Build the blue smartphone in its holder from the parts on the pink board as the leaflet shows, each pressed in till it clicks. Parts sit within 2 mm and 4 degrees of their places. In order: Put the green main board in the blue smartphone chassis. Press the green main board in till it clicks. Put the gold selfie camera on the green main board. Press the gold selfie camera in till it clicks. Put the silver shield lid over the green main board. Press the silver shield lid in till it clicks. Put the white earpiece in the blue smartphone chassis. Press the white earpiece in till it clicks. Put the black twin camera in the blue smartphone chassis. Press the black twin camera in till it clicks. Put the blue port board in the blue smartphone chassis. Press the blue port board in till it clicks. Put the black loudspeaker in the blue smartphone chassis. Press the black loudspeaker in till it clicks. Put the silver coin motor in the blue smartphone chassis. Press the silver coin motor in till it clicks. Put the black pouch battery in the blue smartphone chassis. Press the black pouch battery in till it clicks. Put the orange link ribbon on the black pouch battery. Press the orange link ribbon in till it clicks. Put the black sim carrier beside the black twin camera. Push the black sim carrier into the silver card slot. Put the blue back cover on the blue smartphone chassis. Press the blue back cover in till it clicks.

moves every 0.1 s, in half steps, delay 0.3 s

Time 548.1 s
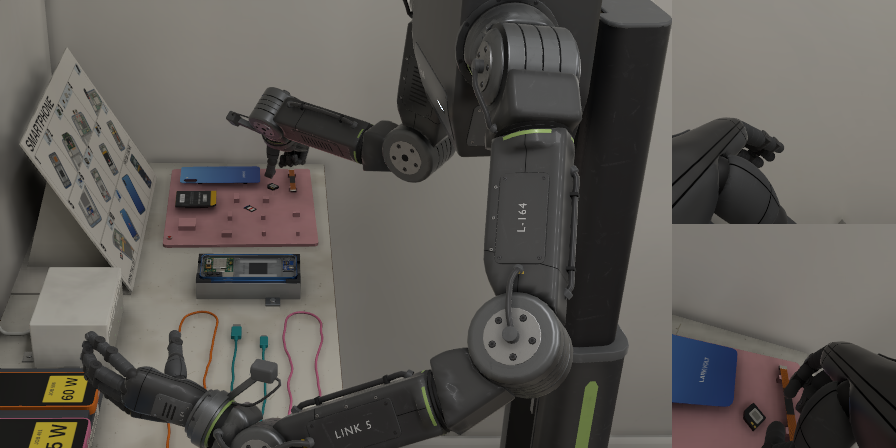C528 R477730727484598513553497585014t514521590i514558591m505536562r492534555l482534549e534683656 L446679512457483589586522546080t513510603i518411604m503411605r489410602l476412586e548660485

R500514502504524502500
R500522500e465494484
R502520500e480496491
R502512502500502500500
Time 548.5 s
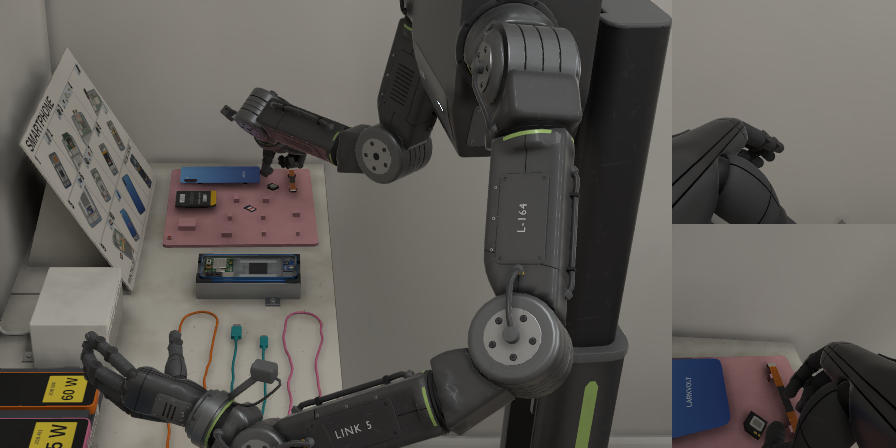C528 R477731727484597518567497574014t514521590i514558591m505536562r492534555l482534549e524682651 L445679512457483589586522546080t513510603i518411604m503411605r489410602l476412586e549660485

hold
hold
hold
R494506506
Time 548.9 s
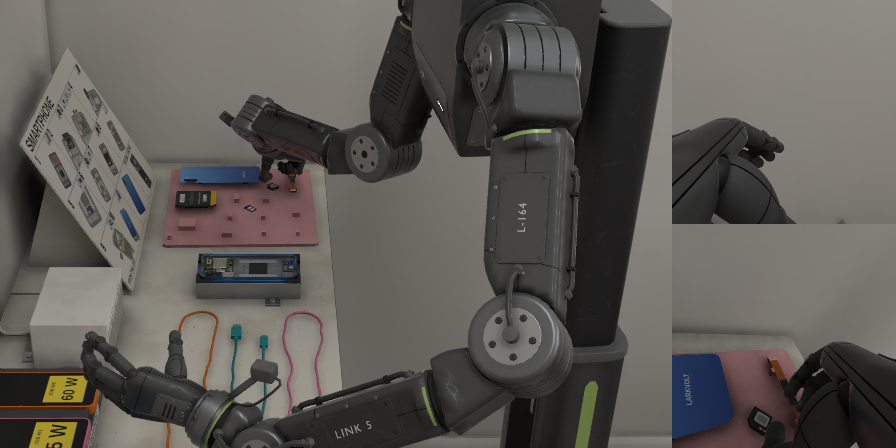C528 R477734727485597519569497572014t514521590i514558591m505536562r492534555l482534549e522682650 L446679512458483589586523546080t513510603i518411604m503411605r489410602l476412586e549660485

R487512513502500500500
R483524515
R487530513
R492530506
R498524504
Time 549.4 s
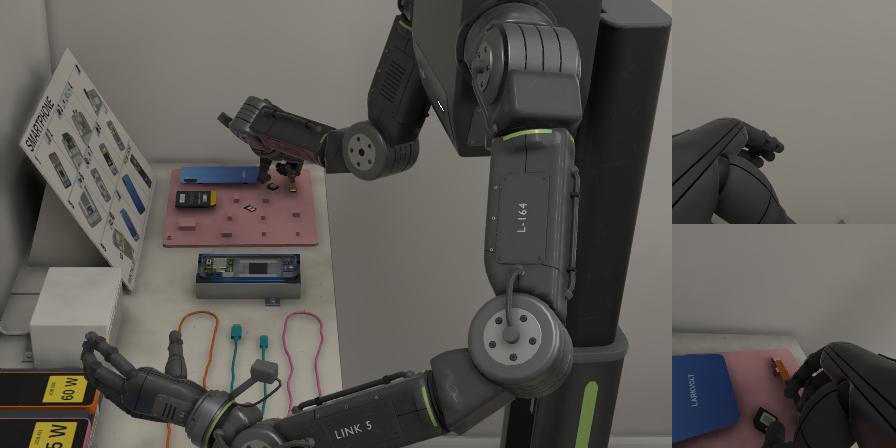C528 R474736729485597519569496572014t514521590i514558591m505536562r492534555l482534549e520681652 L446679512458483589586522546080t513510603i518411604m503411605r489410602l476412586e549660485

R500516500
hold
R502502500
hold
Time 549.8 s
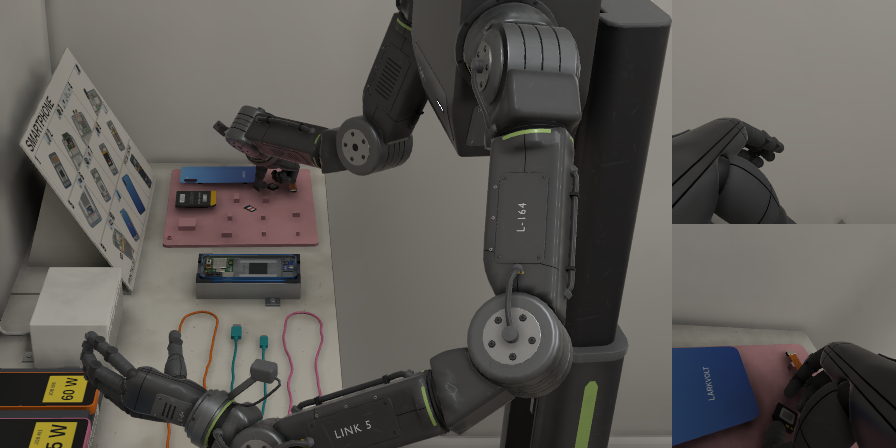C528 R474740730485597520569496572014t514521590i514558591m505536562r492534555l482534549e518681653 L446679512458483589586523546080t513510603i518411604m503411605r489410602l476412586e549660485

hold
R502500500
hold
R502502500
hold
Rt500505500i500495500l501499501
R502502502
Ri501495500
R502502502i501495500
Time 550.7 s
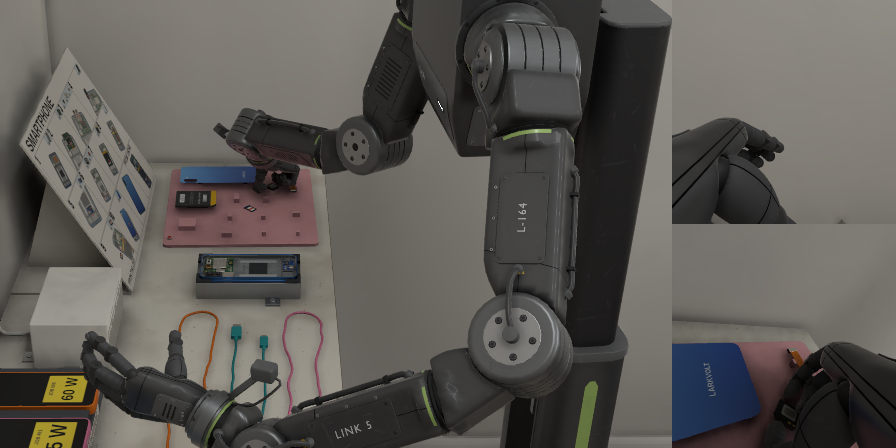C528 R474740729485597520569496572012t515521590i514557591m505536562r492534555l482534549e518681653 L446679512458483589586523546080t513510603i518411604m503411605r489410602l476412586e549660485

Ri501495500
Rt500502500i500497500
Rt500500499i500499499m500500499
Ri500499499m500500498r500500498l500500498
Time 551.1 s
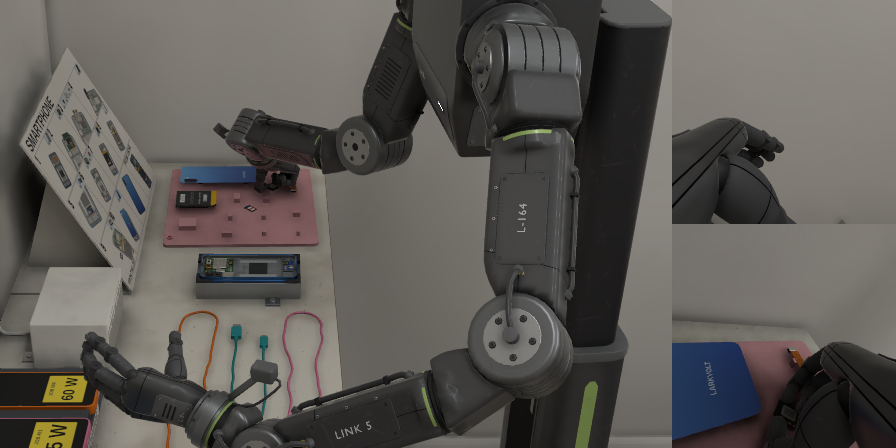C528 R474740729485597520569496572006t515524590i515551592m505536562r492534555l482533550e518680654 L446679512458483589586523546080t513510603i518411604m503411605r489410602l476412586e549660485

Rt500502500i500497499m500500497
Rr500500498l500500498
Rm500500498r500500498l500501498
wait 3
R500490500
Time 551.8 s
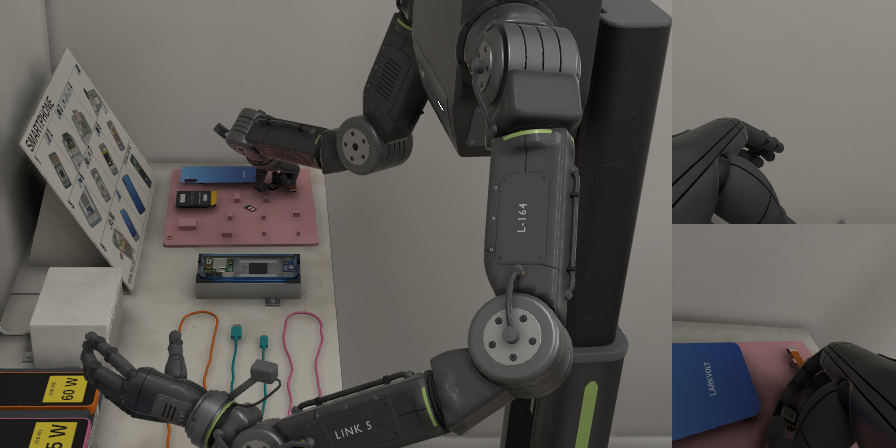C528 R474740729485597520569496572006t515525590i515551592m506536559r492534552l482534546e518680654 L446679512458483589586523546080t513510603i518411604m503411605r489410602l476412586e549660485

R502476500m500501499r500501499
R502458494502496500500
R503446488502490500500
R505444474500480500500t500503499i501497499
R506450464500472500500e553514471
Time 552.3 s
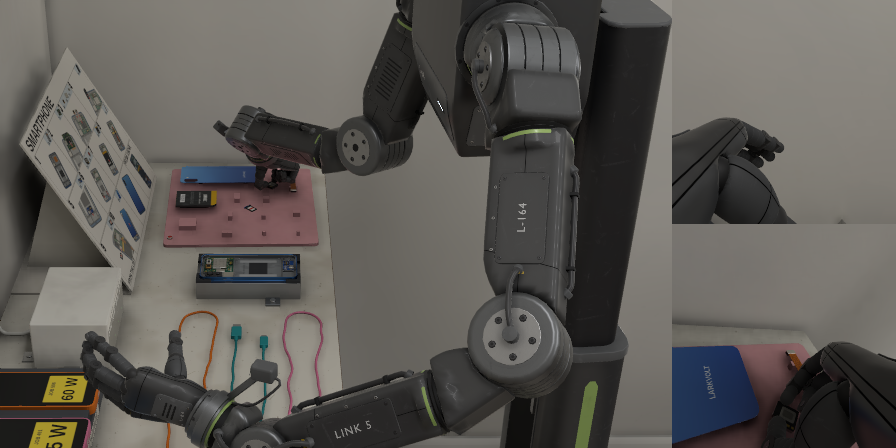C528 R474737729485597520569496573006t515525591i515550592m506537558r492535551l482534546e519681652 L445679512458483589586523546080t513510603i518411604m503411605r489410602l476412586e549660485

R508460454500466500500e573514479
R510470447500462500500e588512490
R509476445500458500500e594508500
R509484443498458500500e596504507
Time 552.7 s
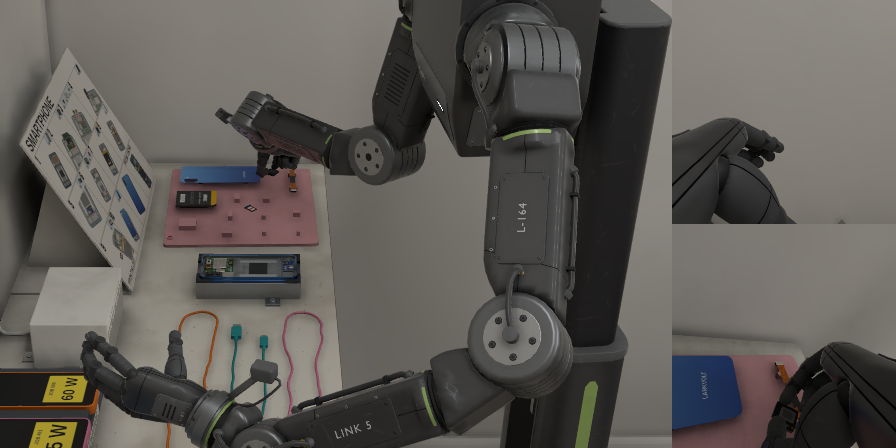C528 R474728723482597518557495582006t515525591i516550592m506537558r492535551l482534546e526683648 L446679512458483589586522546080t513510603i518411604m503411605r489410602l476412586e549660485

R509490441498456500500e593500512
R507494442498456500500e587496510
R507496442498456500500e585490514
R507498442498456500500e581486522
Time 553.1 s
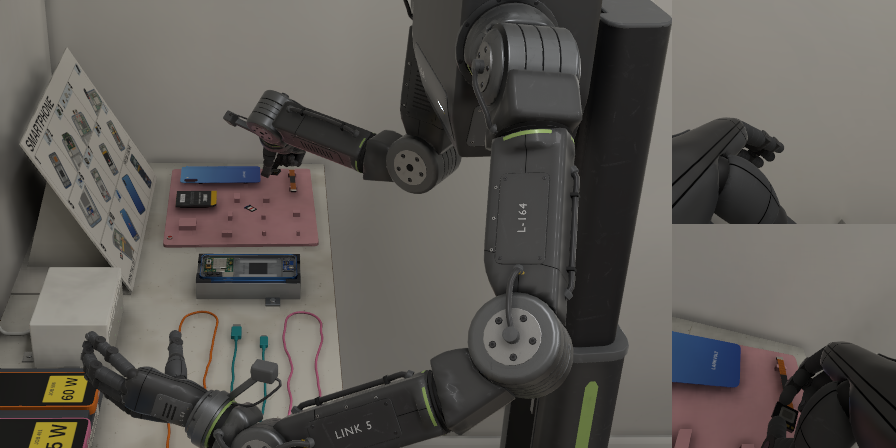C528 R475726715479597514539495592006t515525591i516550592m506537558r492535551l482534546e541684648 L446679512458483589586523546080t513510603i518411604m503411605r489410602l476412586e548660485

R509500442498456500500e577484522
R509502441498456500500e571484515
R509502441498456500500e565482511
R507502442498458502500e563478523
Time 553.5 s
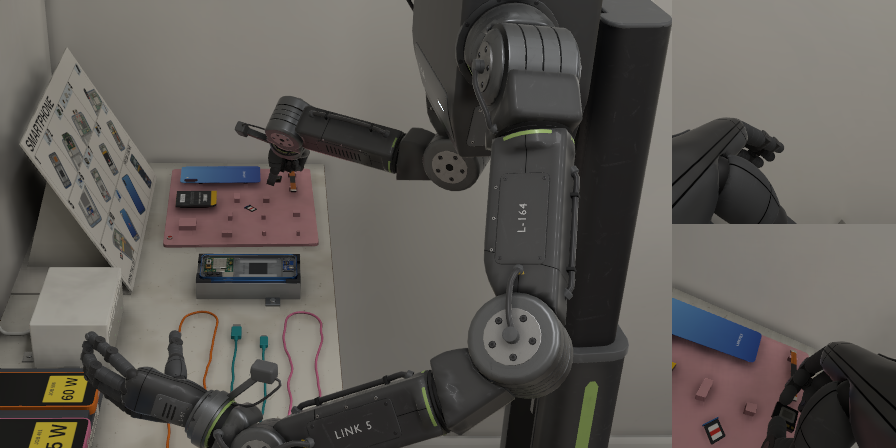C528 R477725704477597507512495599006t515525591i516550592m506537558r492535551l482534546e554682651 L446679512458483589586523546080t513510603i518411604m503411605r489410602l476412586e548660485

R507500444498458502500e562474541
R509500443498456500500e561470557
R509500443498456500500e553466568
R509502443498456500500e547464572
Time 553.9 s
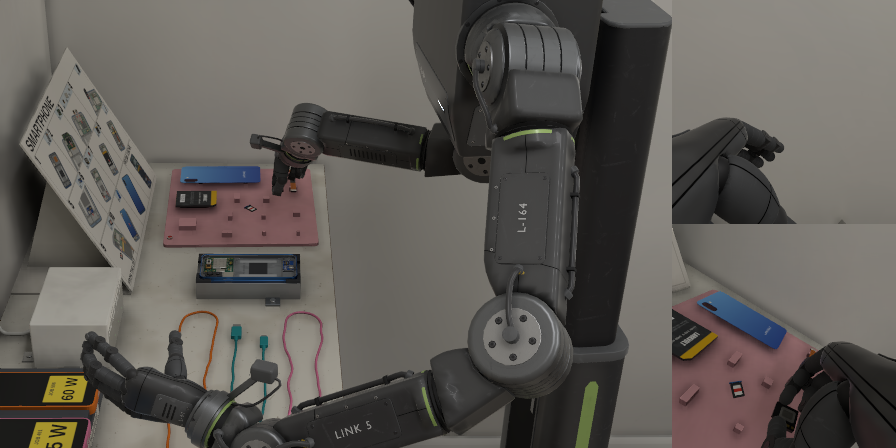C528 R477725694475597502489496599006t515525591i516550592m506537558r492535551l482534546e565679654 L446679512458483589586522546080t513510603i518411604m503411605r489410602l476412586e548660485

R509502443498456500500e539466562
R509502443498456500500e532470549
R507502442498456500500e528472537
R507500442498456500500e524474533
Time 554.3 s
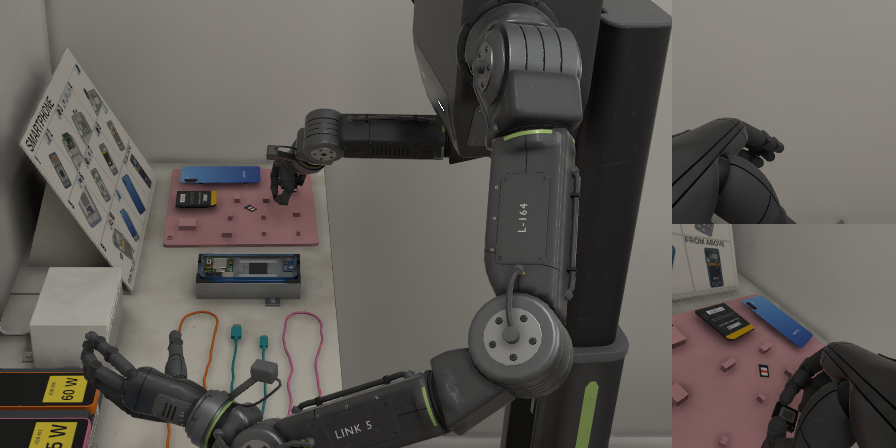C528 R479725685476597495465496594006t514525591i516550592m506537558r492535551l482534546e572674664 L446679512458483589586523546080t513510603i518411604m503411605r489410602l476412586e548660485

R507500444498458500500e520476533
R507500444498458500500e516476535
R507500444500458500500
R507500444500456500500
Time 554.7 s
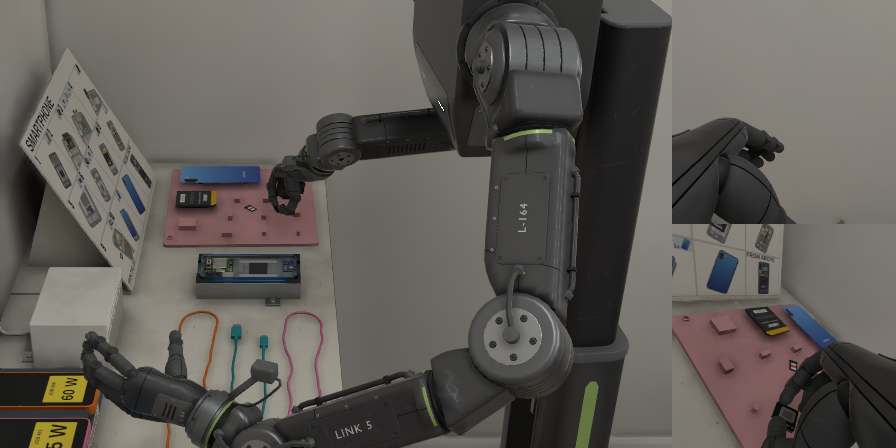C528 R480725676478597490446496584006t514525591i516550592m506537558r492535551l482534546e577670670 L446679512458483589586523546080t513510603i518411604m503411605r489410602l476412586e548660485

R507500444498456500500
R507500444498456500500
R507500444498458500500
R507500444500458500500
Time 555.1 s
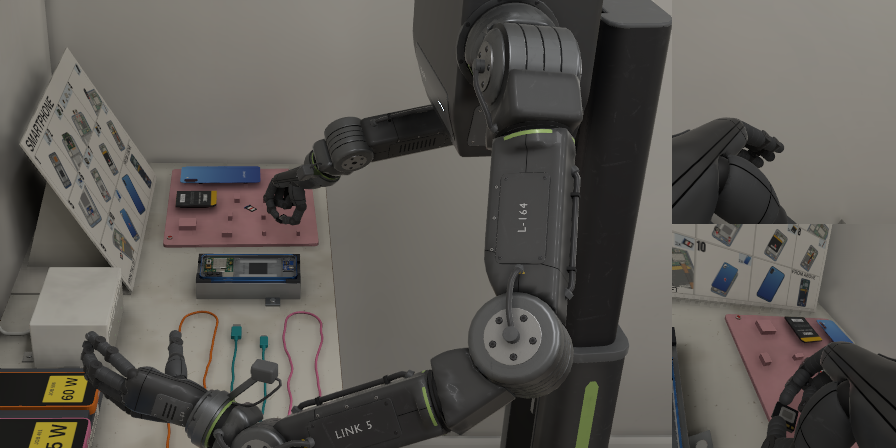C528 R481725665481597485426496567006t514525591i516550592m506537558r492535551l482534546e578666675 L446679512458483589586523546080t513510603i518411604m503411605r489410602l476412586e548660485

R507500444498458498500
R507500442498456498500
R505500444498456498500
R505500444500458500500e466488546
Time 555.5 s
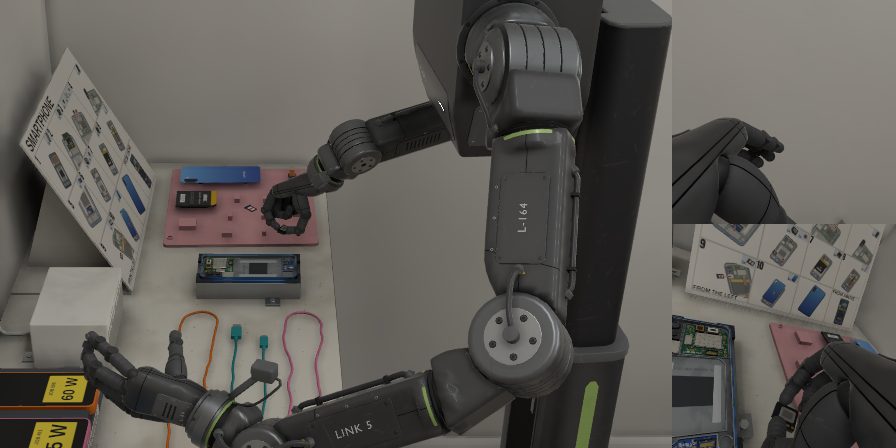C528 R482726657485597481413496550006t514525591i516550592m506537558r492535551l482534546e577664681 L446679512458483589586523546080t513510603i518411604m503411605r489410602l476412586e548660485

R505500444500458500500e464490544
R505500446500458500500
R506500450498462500500
R506500454498464500500
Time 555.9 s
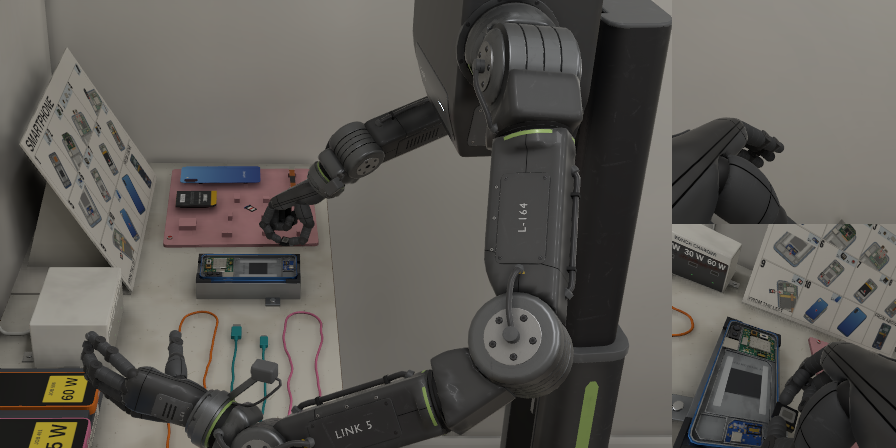C528 R483726646491597478403497525006t514525591i516550592m506537558r492535551l482534546e572662687 L446679512458483589586523546080t513510603i518411604m503411605r489410602l476412586e548660485

R504506460498470500500t501503498
R504514468498474500500
R503524480
R503528488500490500500
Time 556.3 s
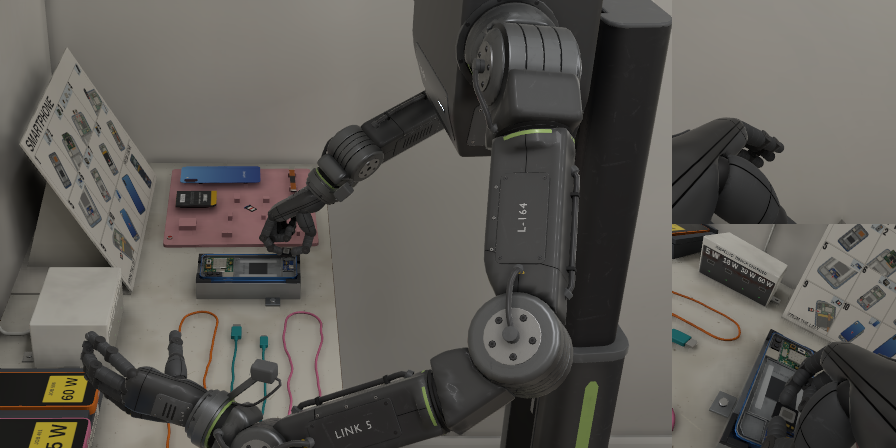C528 R484726639496597477400497506006t515525591i516550592m506537558r492535551l482534546e566662692 L446679512458483589586523546080t513510603i518411604m503411605r489410602l476412586e548660485

R502522496
hold
hold
hold
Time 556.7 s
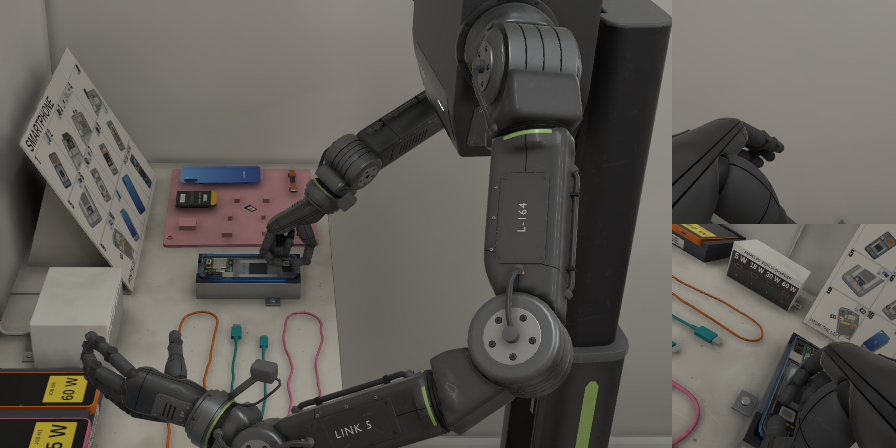C528 R484730636497597477400497500006t515525590i516550592m506537558r492535551l482534546e564663692 L446679512458483589586522546080t513510603i518411604m503411605r489410602l476412586e548660485

hold
R502502502494500498500
R504506504490500498500
R504510506488500499500
R504510506488500499500
